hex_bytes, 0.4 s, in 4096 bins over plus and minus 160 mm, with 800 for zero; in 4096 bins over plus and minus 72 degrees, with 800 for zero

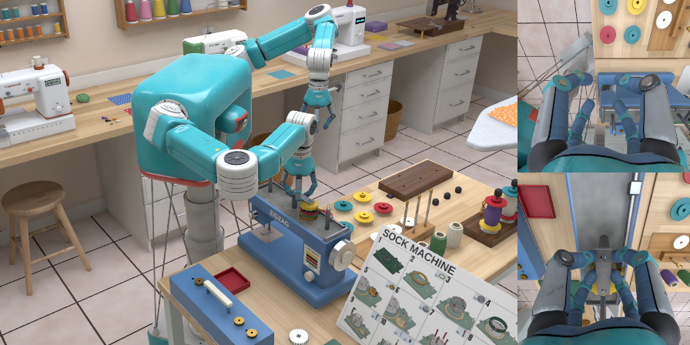R 112 792 1299, 0 100 1, 99 0 -12, 26, tips 0 -20 123, 20 0 123, 0 20 122, -20 0 122. L 182 695 1557, 1 100 0, 99 -1 -14, 41, tips 0 27 123, 28 0 124, 0 -27 123, -28 0 123. Base. Camera 1058, 0 49 87, 100 0 0

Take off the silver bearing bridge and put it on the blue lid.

80B7FE7E5800800800E8D800800800800800800800800800800800800800800800800800800AC4800800800800800800800800800800800800800800800
